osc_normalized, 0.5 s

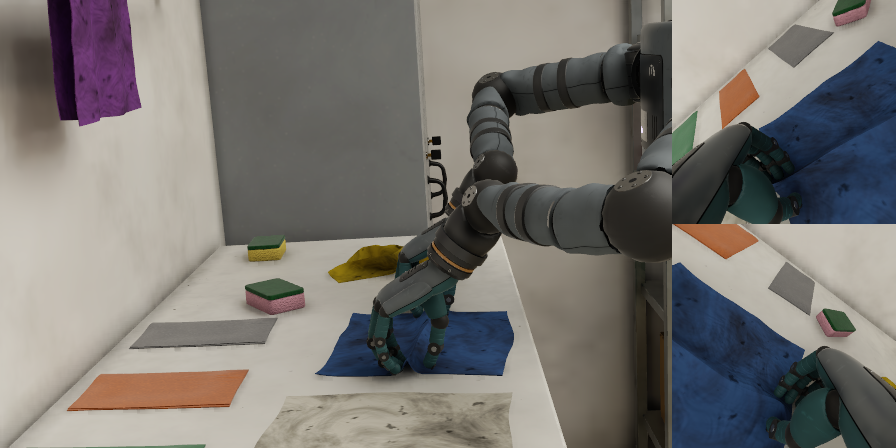R 420 -70 16, 1 6 -100, 99 -10 1, 22, tips 15 25 125, 21 61 125, 4 62 125, -12 62 122, -28 65 109. L 437 139 15, 0 -5 -100, -99 11 -1, 22, tips 15 -25 124, 21 -61 125, 4 -62 125, -12 -63 121, -28 -67 110. Camera 380 1201 401, 13 -97 -19, -99 -11 -8

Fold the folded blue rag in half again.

[0.002, -0.001, 0.008, 0.000, 0.000, 0.000, 0.94, 0.000, 0.048, 0.001, 0.000, -0.051, 0.001, 0.000, -0.043, 0.006, 0.000, -0.047, 0.001, -0.001, -0.056, 0.000, 0.003, -0.002, -0.003, 0.000, 0.000, 0.000, 0.88, -0.001, -0.036, 0.000, 0.000, 0.052, 0.001, 0.000, 0.039, 0.006, 0.000, 0.047, 0.001, 0.000, 0.058, 0.000]
